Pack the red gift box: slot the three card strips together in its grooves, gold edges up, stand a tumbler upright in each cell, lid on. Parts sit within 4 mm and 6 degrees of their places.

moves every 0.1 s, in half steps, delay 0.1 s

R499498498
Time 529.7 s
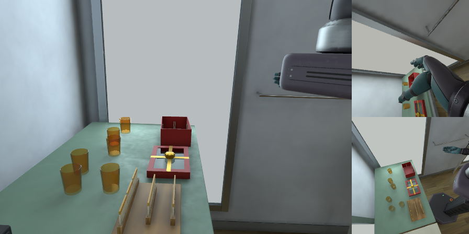C516 R612521483401491514510538592096t515488623i521606624m504606625r487607622l472604602e647431446

B504498501
B514493503
B528486507
B541480510
R496504508 B551476512
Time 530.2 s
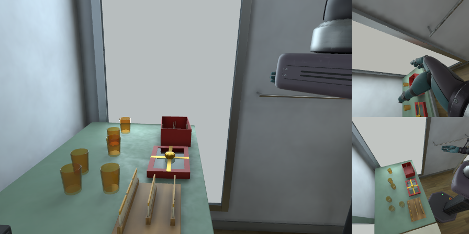C516 R608520493401491513508538592096t515488623i521606624m504606625r487607622l472604602e643431457

B555474513
B554474513
B549477512
B540481509
B528486507
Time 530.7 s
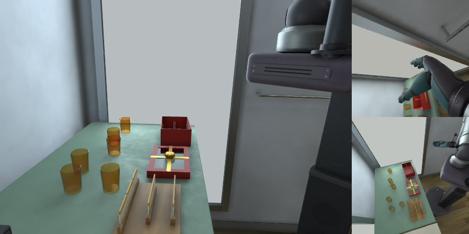C516 R595521522401491508504539592096t515488623i521606624m504606625r487607622l472604602e632431486

B514493503
hold
hold
hold
hold
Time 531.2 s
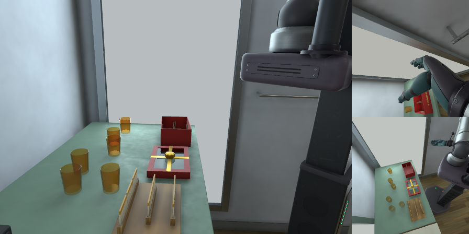C516 R594521524401491508504538592096t515488623i521606624m504606625r487607622l472604602e631431490

hold
hold
hold
hold
hold
Rr500497501
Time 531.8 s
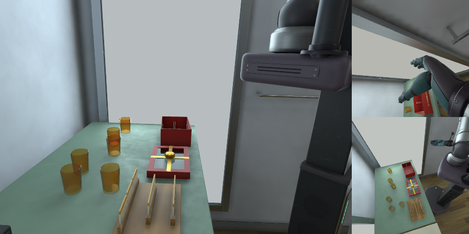C516 R593521525401491508504538592096t515488623i521606624m504606625r487607622l472604602e631431490

Ri501500500m501500500r500476499l501488505
Ri502500500m502500500r501442481l504457504
Ri502500500r502441455l507438480
Rr502464451l505452456
Rr501490469l502480458
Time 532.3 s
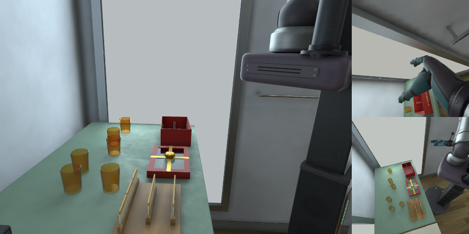C516 R593521525401491508504539592096t515488623i523606624m506606625r489540575l478538574e631431490

Rl501498479
Rl500501493
R490502499502498496500t500508501i500489501m500492500r501501495l501501496
R461512506507494489500t500512501i500485501m500488500
R428522512512488481500t500514501i501487500m500488500r500501497
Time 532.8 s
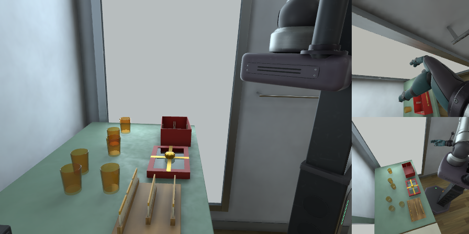C516 R592522525400493507503537593087t515495624i523595626m506599625r490540567l479539560e630431491

R398530519518484472500t500512500i501489500m500488500
R382534519520482468500t500513500i500488500m500488500
R379534517523480465500t500513500i500488500m500488500
R379534514523480465500t500512500i500488500m501488500
R384532511522480463500t500510500i500488500m501488500
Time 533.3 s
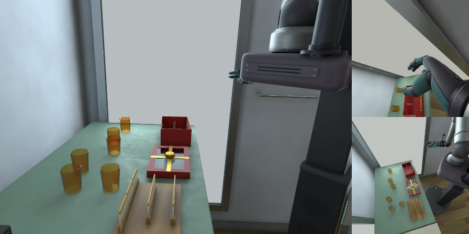C516 R568530529401515494497523597048t515515624i524576625m506580625r490540566l479539560e616431497

R387532507522480463500t500509500i500488500m500488500
R391530502522480463500t500509500i500494500m500489500
R391530500523480465500t500509500i500496500m500495500
R384530495521482470500t500504500m500496500
R376534490520482476500t500500499m500499500
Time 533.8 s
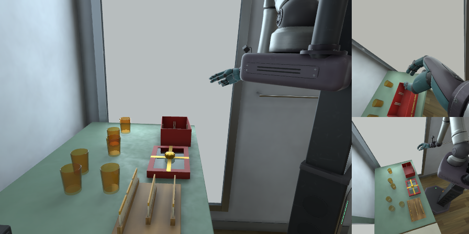C516 R542538530412544484486508599022t515528624i524565626m506566626r490540566l479539560e599430500

R369536483518482479500t500504499i500497499m500496499r500500499l500500499
R370538477519480481500t500501500i500499500m500499500r501500500l500499500
R371534467519480478500t500505499i499498499m500498499r500500499l500500499
R374534456521478477500t500500501i500501500m500501500
R376530445523478476500r500500501l500500501
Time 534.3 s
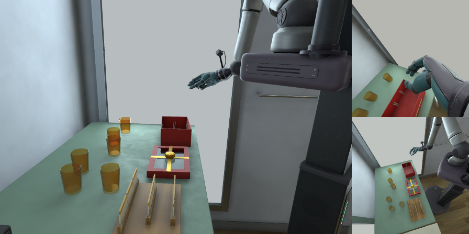C516 R517546525421558478473499596017t515531624i523563625m506563625r490540565l479539559e579433502

R380528436525476475500r500500501
R383526427525476475500
R388526419524476473500
R395528412523476476500
R403526405521474477500e387502436
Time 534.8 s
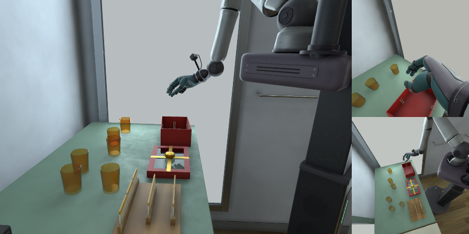C516 R493553510438575477455489589020t515530625i524564625m506564625r490540566l478539560e556434494

R410526398521474480500
R416524392521472480500
R422524386520472483500
R429522382520472483500
R436520379518474484500
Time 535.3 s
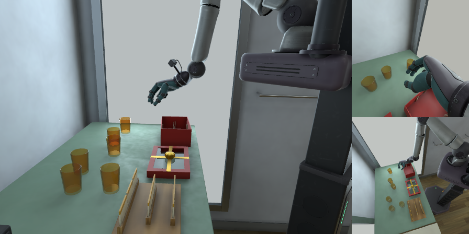C516 R475559487454586478436485575020t515530625i524564625m506564625r490540566l478539560e535435478

R443518375518474484500
R451518373518474484500
R458518368518472484500
R466518366518472484500
R475516365518472484500e454500370
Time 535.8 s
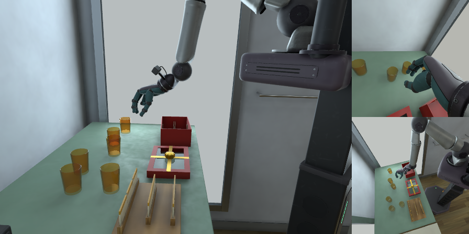C516 R464564460469593483421484559020t515530625i524564625m506564625r490540566l478539560e521435456

R485516363517472485500e464502374
R491514362513472487500
R501514362511472488500
R508514363511472488500
R516514363513472490500
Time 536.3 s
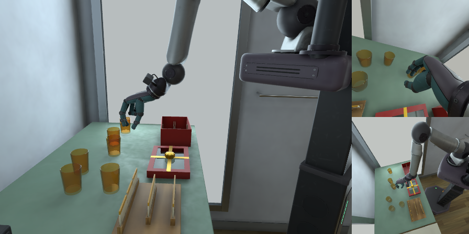C516 R463568430482598488409488539020t515530625i524564625m506564625r490540566l478539560e515435431

R520512362511474491500
R526512364511474491500
R528510364510474489500
R531512365511472488500
R529516366511472488500
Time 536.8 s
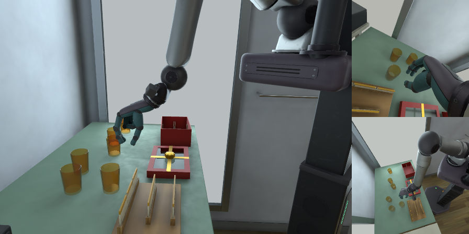C516 R468571399492600494402494518020t515530625i524564625m506564625r490540566l478539560e517436408

R529526369511472488500
R525538381510474489500
R521544409508478490500
R515542441506484494500
R508528471
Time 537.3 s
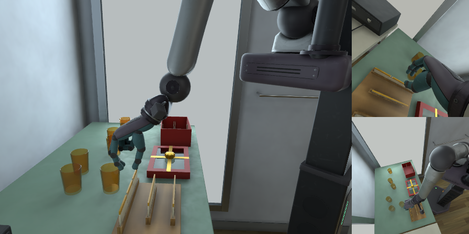C516 R473579379500600500400500502020t515530625i524564625m506564625r490540566l478539560e522442389

hold
hold
R503498501500500500500
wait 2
R503516508500502500500
R501534513
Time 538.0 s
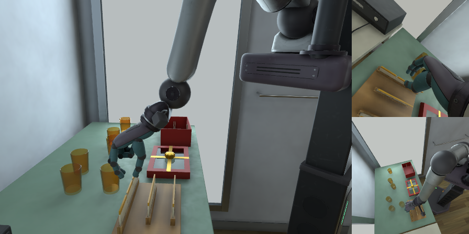C516 R473580377500600500400500500020t515530625i524564625m506564625r490540566l478539560e522444387

R502550515500504500500
R500554512
R503550508
R503542505
R501526502
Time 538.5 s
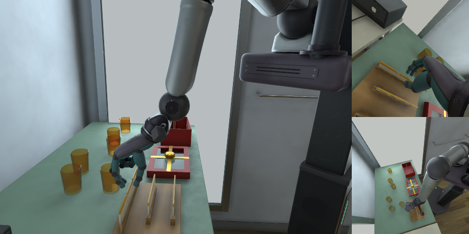C516 R473592379500600500400500502020t515530625i524564625m506564625r490540566l478539560e517453388

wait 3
R503498501
hold
hold
R503498501
R504496500
hold
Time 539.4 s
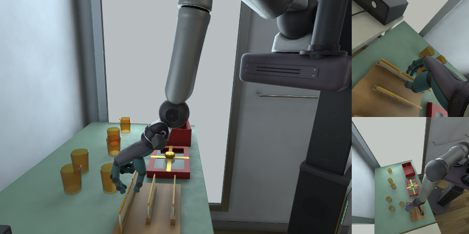C516 R473593379500600500400500502020t515530625i524564625m506564625r490540566l478539560e517455388

hold
hold
hold
Rt501510499i498495499m499494498
Rt501510498i498494498
Rt501510498i498494498m499494497
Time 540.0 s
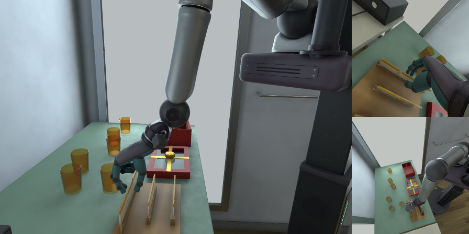C516 R473593379500600500400500502012t516534624i523561624m506561624r490540566l478539560e517455388

Rt501510497i499494498m499494497
Rt501509498i499494498m499494497
Rt501509498i500494498m499494497
Rt501509498i500494498
Rt501512496m500494497
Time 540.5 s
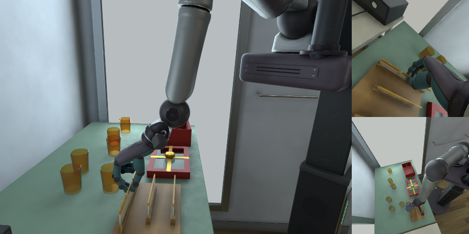C516 R473593379500600500400500502000t516542624i522556623m504556621r490540566l478539560e517455388

Rt502515494
Rt501515494
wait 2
R501472502
R501442502
R502404503
